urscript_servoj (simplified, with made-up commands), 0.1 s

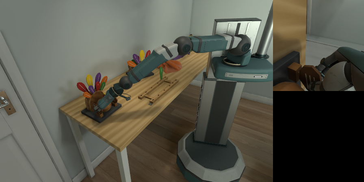R joints 64 78 46 -1 -68, 404 -763 86, -26 -74 -62, 96 -27 -8, 4, tips 15 35 125, 24 55 125, 7 52 125. Torso joints 703. Base. Camera 1089 -304 653, -82 -25 -52, -26 96 -7
servoj([1.1163, 1.3571, 0.7995, -0.0113, -1.1884])
rq_move(246)
set_thumb([0.015, 0.035, 0.125])
set_index([0.024, 0.055, 0.125])
set_middle([0.007, 0.052, 0.125])
set_torso([0.703])
set_base([0.000, 0.000, 0.0000])

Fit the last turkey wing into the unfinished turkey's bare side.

rq_move(225)
set_thumb([0.015, 0.030, 0.125])
set_index([0.024, 0.060, 0.125])
set_middle([0.007, 0.058, 0.125])
set_base([0.000, 0.000, 0.0004])
